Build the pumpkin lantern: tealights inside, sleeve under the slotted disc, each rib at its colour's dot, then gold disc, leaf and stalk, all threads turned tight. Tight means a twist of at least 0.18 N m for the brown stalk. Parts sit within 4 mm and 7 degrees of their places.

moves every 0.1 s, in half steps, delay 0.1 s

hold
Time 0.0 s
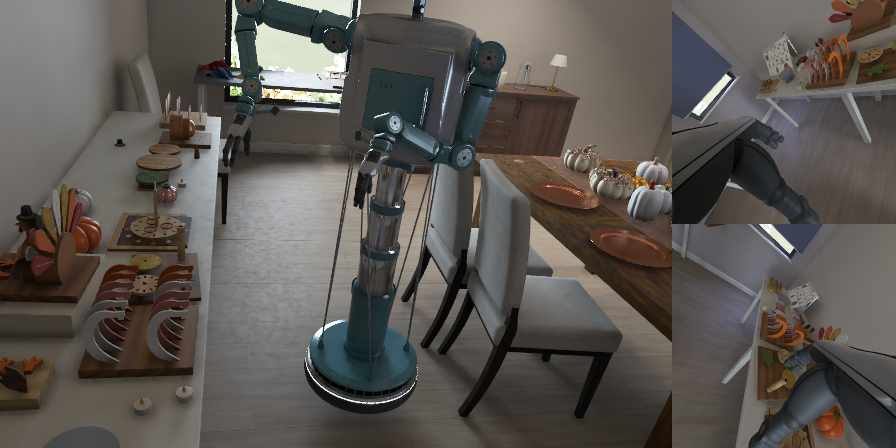C525 R439645659500600500467500406096t515488623i521606624m504606625e435539724 L537649614500600500533500594096t515512623i521394624m504394625e610624661

Le505500489
Le513498468
Le515496459
hold
hold
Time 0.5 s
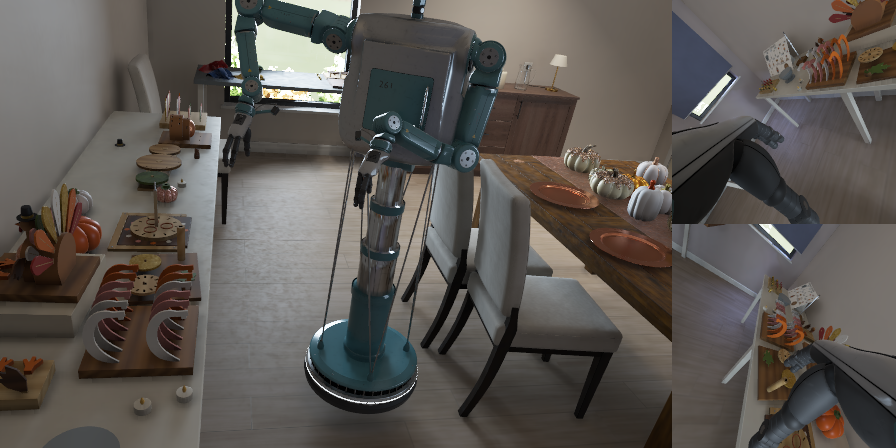C525 R439645659500600500467500406096t515488623i521606624m504606625e435539724 L537649613500600500533500594096t515512623i521394624m504394625e612624655

hold
hold
B502500497
B507499490
B513499481
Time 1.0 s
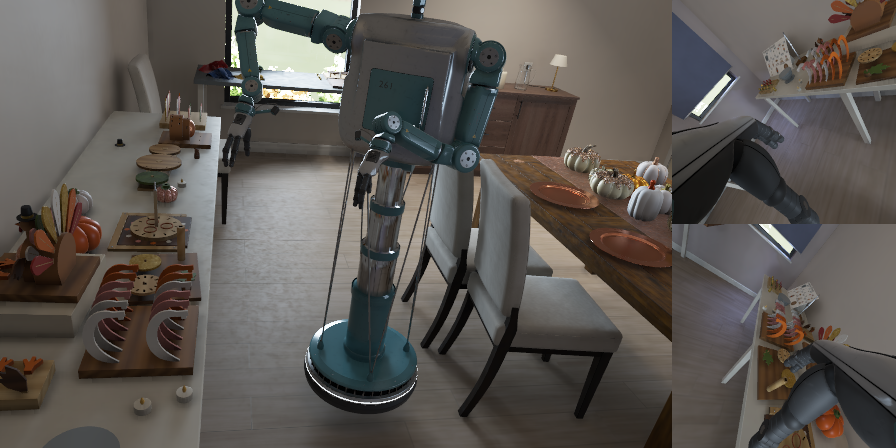C525 R437645660500600500465500406096t515488623i521606624m504606625e435539724 L535649613500600500535500594096t515512623i521394624m504394625e611624653

B519498471
B525497462
B530497454
B535496447
B540495440
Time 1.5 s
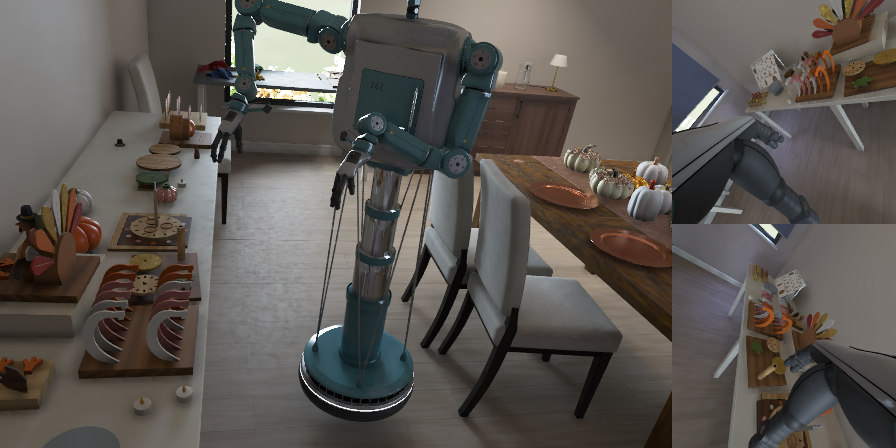C525 R427645667500600500452500413096t515488623i521606624m504606625e434539731 L517649606500600500548500587096t515512623i521394624m504394625e598624634

B543494435
B546494430
B549493425
B551492422
B552492420
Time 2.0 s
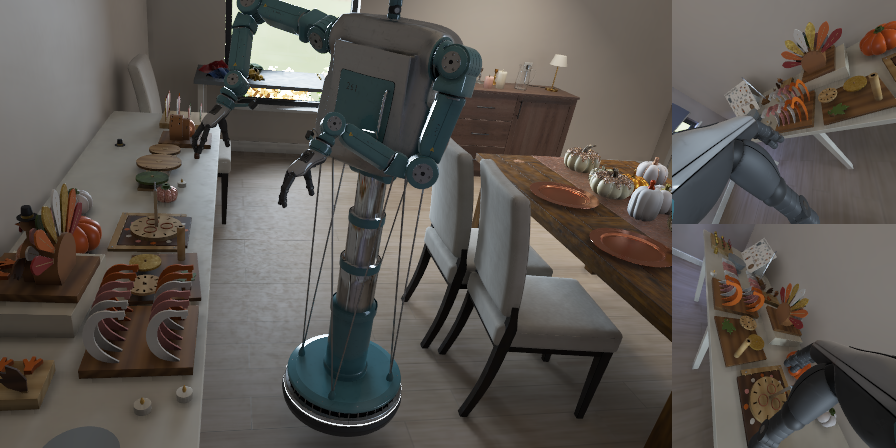C525 R410645686500600500427500431096t515488623i521606624m504606625e436539744 L477649601500600500572500569096t515512623i521394624m504394625e566624606

B553492420
B553492420
B552492421
B550493424
B547493427
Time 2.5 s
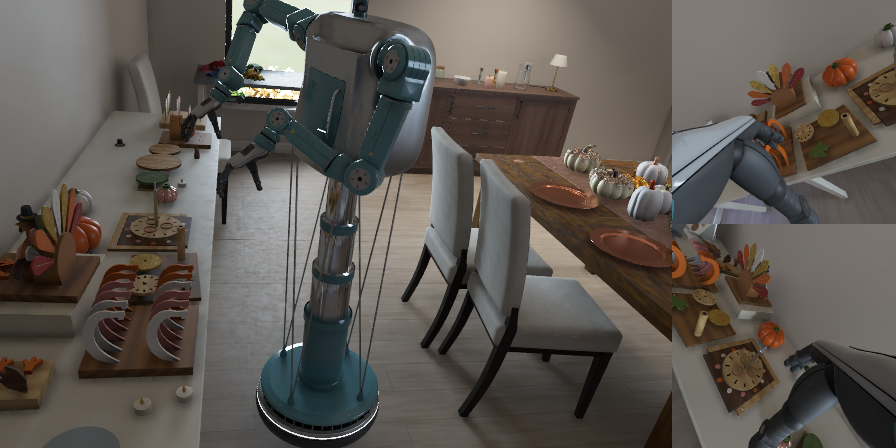C525 R399645706500600500412500453096t515488623i521606624m504606625e441539757 L441649607500600500588500547096t515512623i521394624m504394625e524624586

B545494431
B541495437
B537495444
B533496450
B528497458
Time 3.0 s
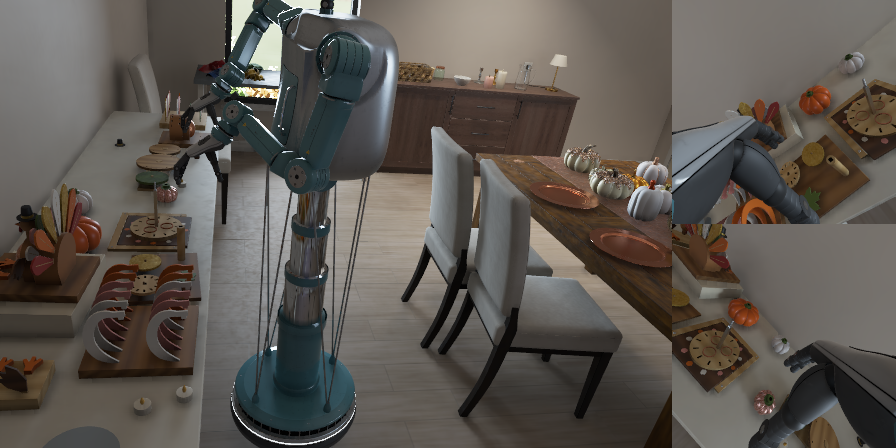C525 R395645726500600500403500475096t515488623i521606624m504606625e447539765 L413649620500600500597500525096t515512623i521394624m504394625e489624580

B522498466
B516498475
B510499484
hold
hold
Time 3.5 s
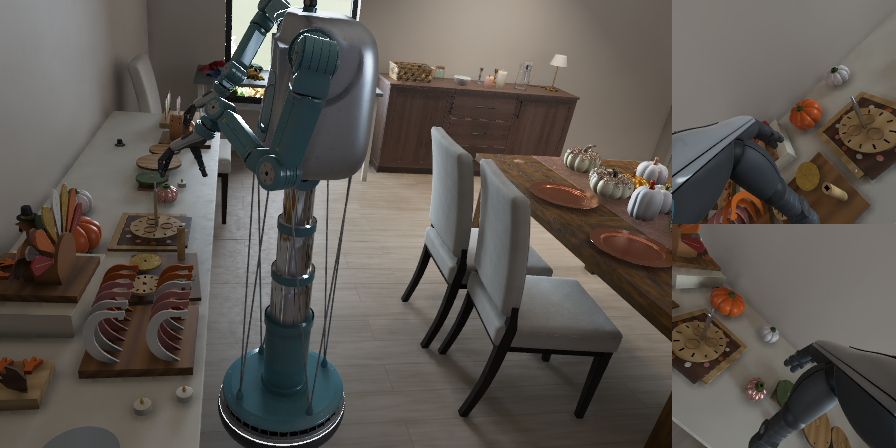C525 R395645733500600500401500483096t515488623i521606624m504606625e450539768 L403649626500600500599500517096t515512623i521394624m504394625e476624580

hold
hold
hold
hold
hold
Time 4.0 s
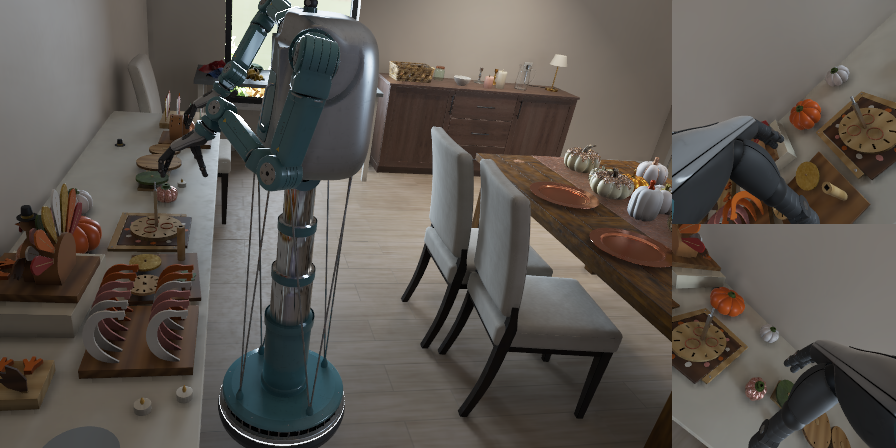C525 R395645733500600500401500483096t515488623i521606624m504606625e450539768 L404649626500600500599500517096t515512623i521394624m504394625e477624580

Li501500500m501500500
Li502500500
Li502500500m502500500
hold
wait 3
R498482501500488500500 L502496476t500498501i500505501m500502500
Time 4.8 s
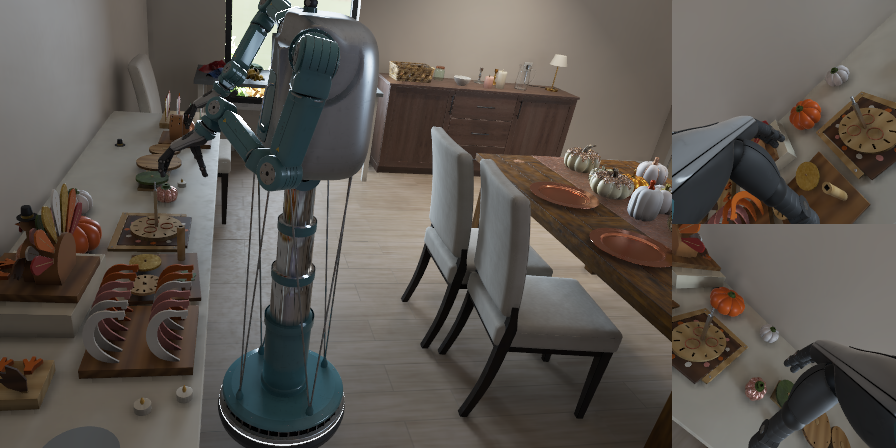C525 R395645733500600500401500483096t515488623i521606624m504606625e450539768 L404649626500600500599500517096t515512623i523394624m506394625e477624580

R495464503500476500500 L506490446502500501500t500493501i500511501m500508500
R495450505500468500500 L511484412504500501500t500488501i501514501m500512500e520500425
R495446505500464500500 L514480388504500501500t500487501i501512500m500512500e524494401
R494442507500462500500 L513476373504500501500i500511500m500512500e530486394
R494444507501464498500 L514476369504500499500i500511500m500512500e540478397
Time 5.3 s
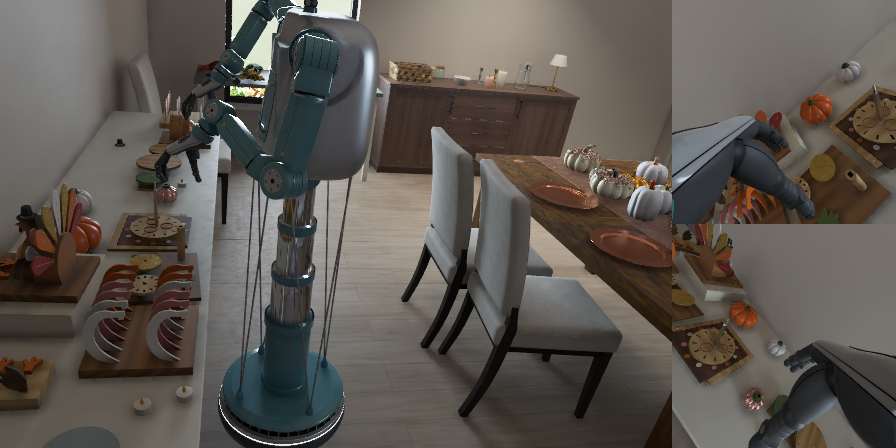C525 R394633734499600500410500456096t515488623i521606624m504606625e453528766 L406645603499600503599500517071t515497626i524413626m506409625e482623560

R494444507501464498500 L516476370504500499500t500497498i500511500m500512500e545470400
R494444507500464500500 L516474370t500492499i500504500m500511500e547462401
R494450507500468500500 L514476369504500501500t500490500i500504500m500505500
R495460505500472500500 L514476369504500501500t500494500i500501500m500501500
R497476503 L514476369504500501500t500491500i499507499m500505499
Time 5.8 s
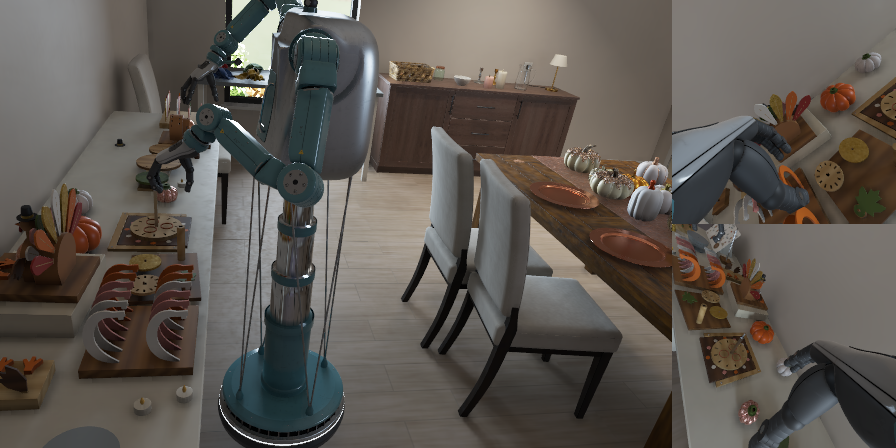C525 R392620736500600500427500432096t515488623i521606624m504606625e458522765 L409638568499600507599500517050t515488625i524423626m506422625e495612534

R499492502500494500500 L514474369504500501500t500499500i500501500m500502500
R500500500 L514476369504498499500t500499500
L514476369504498499500t500498500
L514476369504500501500m500499500
R500500500 L516474370504500501500t500498500e537442469
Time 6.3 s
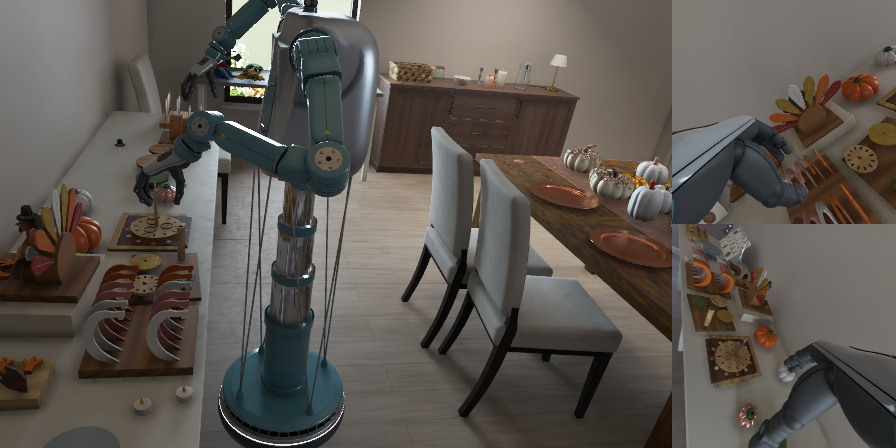C525 R392619736500600500429500430096t515488623i521606624m504606625e458522765 L413631531498599511599500516044t515483625i524424626m506424625e508593517

L516474370504500501500
L514476369504500501500
L514476369504500501500
L514476369
L514476369502500501500
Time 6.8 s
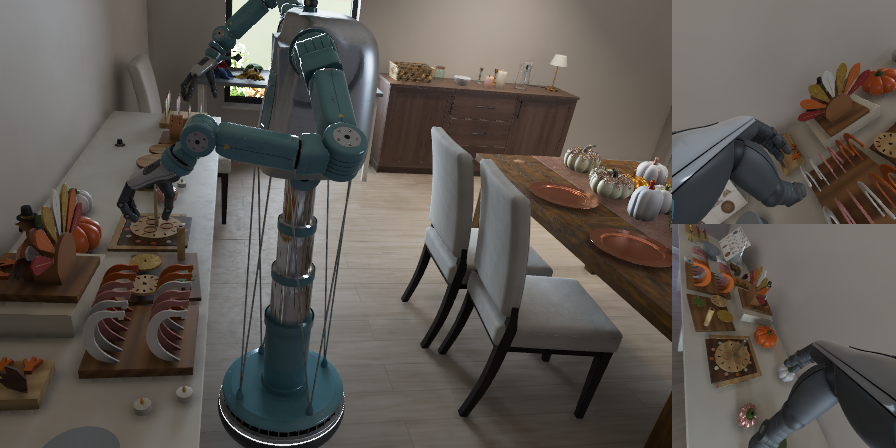C525 R392619736500600500429500430096t515488623i521606624m504606625e458522765 L416624497498599515599500516044t515483625i524424626m506424625e511583512

L514476371504500501500
L515476374504498499500
L514478379502498499500
L511482404502500501500
L510488432
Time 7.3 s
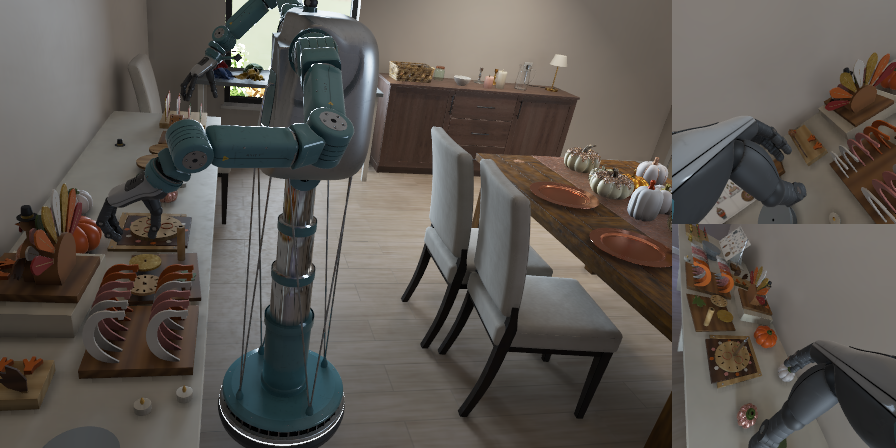C525 R392619736500600500429500430096t515488623i521606624m504606625e458522765 L419619468497598519599500516044t515483625i524424626m506424625e500575507

L505496466
L501500488
hold
hold
hold
L500500500
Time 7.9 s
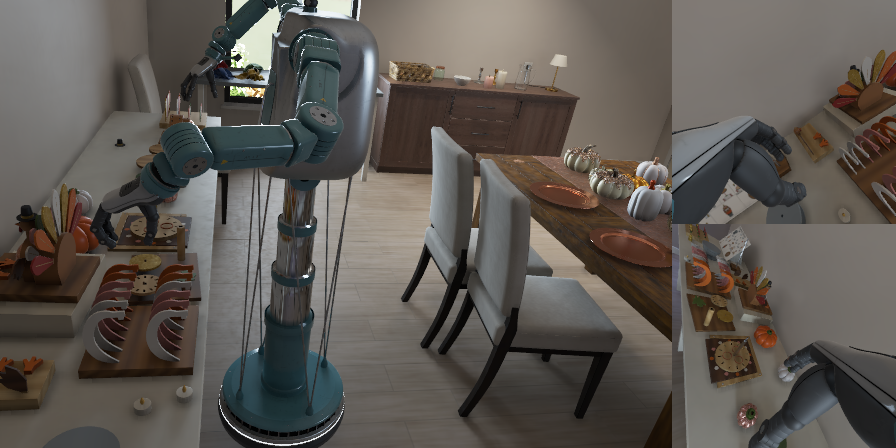C525 R392619736500600500429500430096t515488623i521606624m504606625e458522765 L419618465497598519599500516044t515483625i524424626m506424625e497574506

R500502500 L500502500
R500508500e498508499 L500508500e499514502
R500518500e495516497 L500518500e498528501
R498528499e493524496 L499528502e497538503
R498536499e493530496 L500536500e495544503
R500546500e492538498 L500546500e495550503
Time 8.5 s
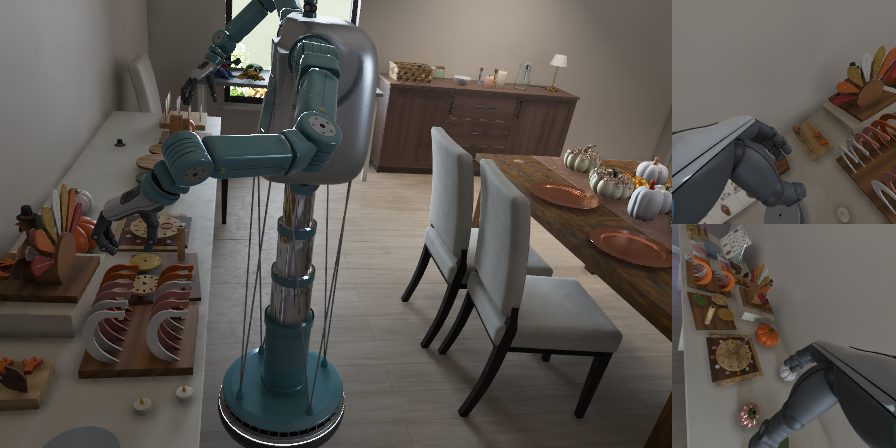C525 R392626736500600500429500430096t515488623i521606624m504606625e457526765 L419625465497598519599500516044t515483625i524424626m506424625e496581507

R500552500e492544498 L500552500e495554503
R500548500e492542498 L500548500e495552503
R500542500e494538498 L500544500e496548501
R500538500e497536497 L500538500e498542501
R500536500e497534497 L500536500e498542499
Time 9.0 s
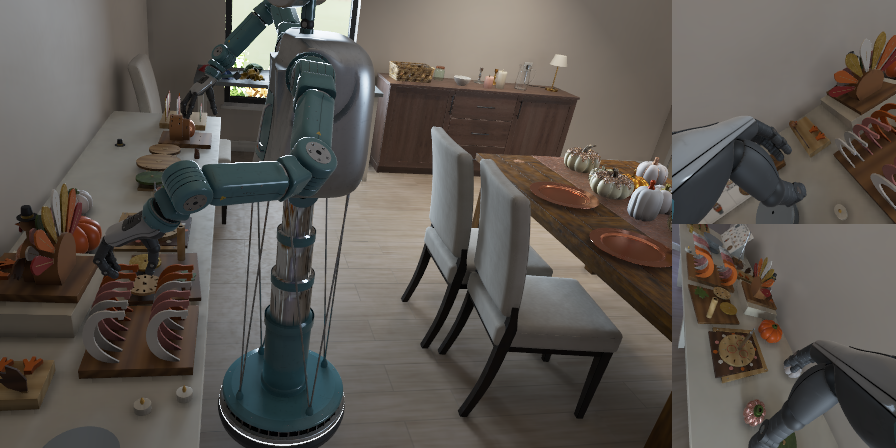C525 R392637736500600500429500430096t515488623i521606624m504606625e455537764 L419637465497598519599500516044t515483625i524424626m506424625e495594508

R500540500e497536497 L500538500e498544499
R500544500e496540499 L500544500e498546501
R500540500e497538497 L500540500e498544499
R500540500e497538497 L500540500e498544499
R500540500e497538497 L500540500e498546499
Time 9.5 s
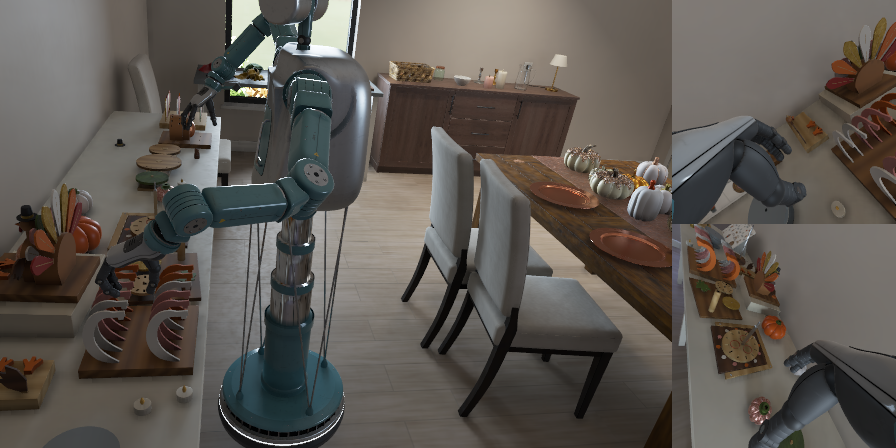C525 R392647736500600500429500430096t515488623i521606624m504606625e454546764 L419647465497598519599500516044t515483625i524424626m506424625e495605508

R500542500501500498500e496540499 L500544500e496548501
R500542500e496538499 L500542500e496546501
R500540500e494538498 L500540500e496544501
R500536500e497532497 L500536500501500498500e498540499
R500538500e497536497 L500538500e498542499
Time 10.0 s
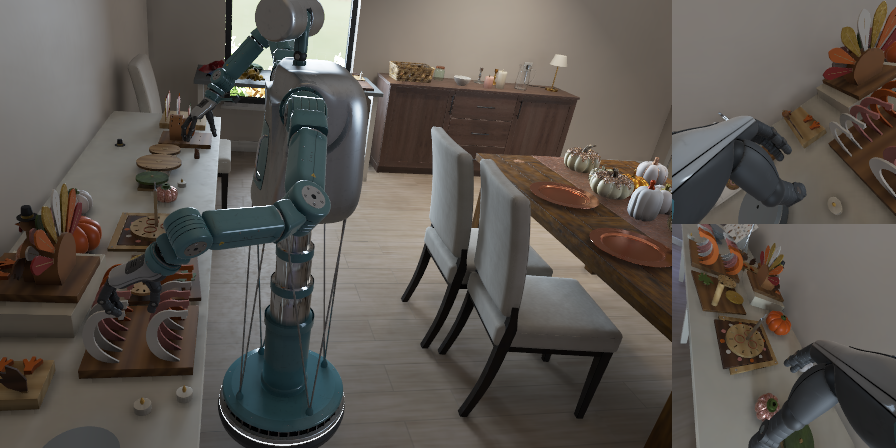C525 R392658736501600501429501430096t515488623i521606624m504606625e453556763 L419657465497598519599500516044t515483625i524424626m506424625e494617508

R500542500e497538497 L500542500e498546499
R500544500e497540497 L500544500e498550501
R500544500e495540497 L498544499e498550501
R500544500e495542497 L500546500e498552501
R500546500e496542499 L500546500e498554501
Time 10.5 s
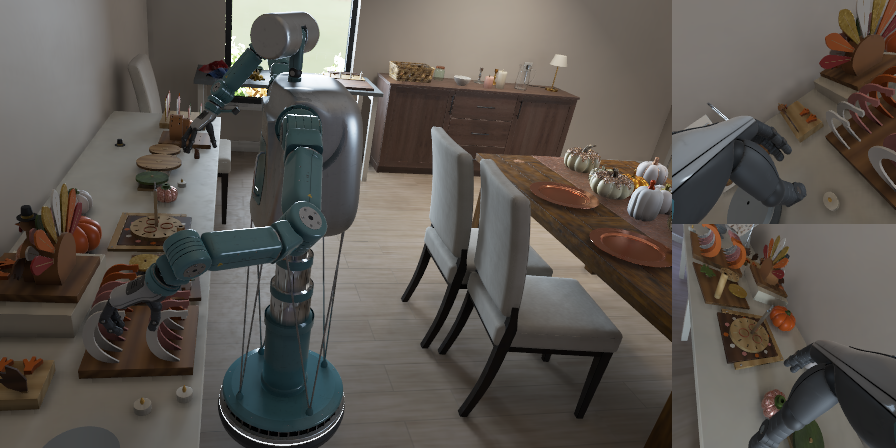C525 R392670736501600500429501430096t515488623i521606624m504606625e452567762 L419670465498598519599499517044t515483625i524424626m506424625e494630508

R500544500e497542497 L500544500e498552501
R500544500e495540497 L500544500e497554503
R500542500e495536495 L500542500e497552503
R500534500e498532493 L500534500e498550501
R500524500e500522494 L500524500e498540501
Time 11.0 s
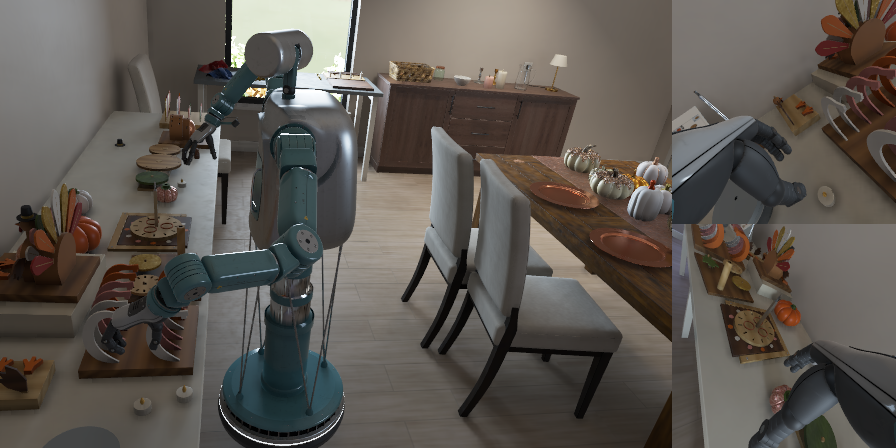C525 R392680736501600500429501430096t515488623i521606624m504606625e451577761 L419680465498598519599499517044t515483625i524424626m506424625e493644509

R500514500499500502500e499512496 L500514500499500502500e498526501
L500504500e498510501
hold
hold
hold
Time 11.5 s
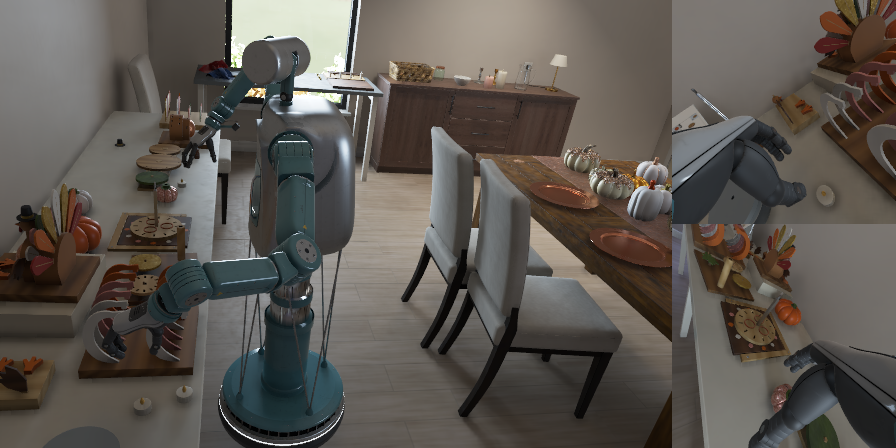C525 R392681736500600500429500430096t515488623i521606624m504606625e451578761 L419681465497598519599500517044t515483625i524424626m506424625e492647509

hold
L501500496
L505504491
L506538487
L506576487
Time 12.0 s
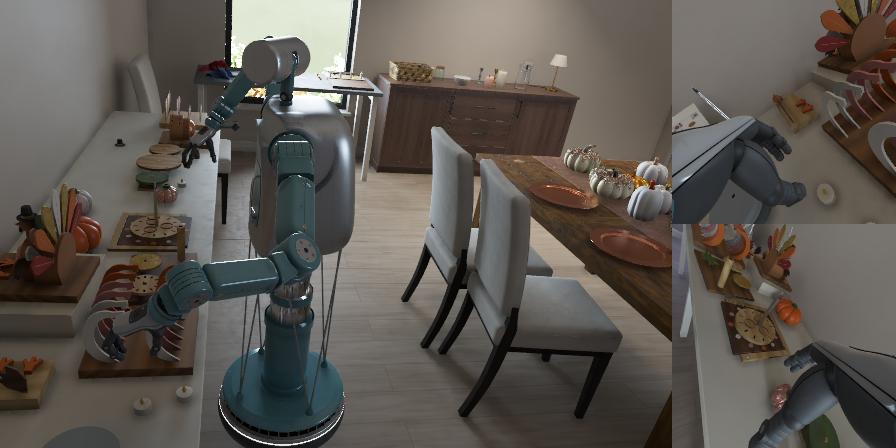C525 R392681736500600500429500430096t515488623i521606624m504606625e451578761 L420684464497598519599500516044t515483625i524424626m506424625e492647509

L503602497
L498606508
L496590514
L497562512
L500532506
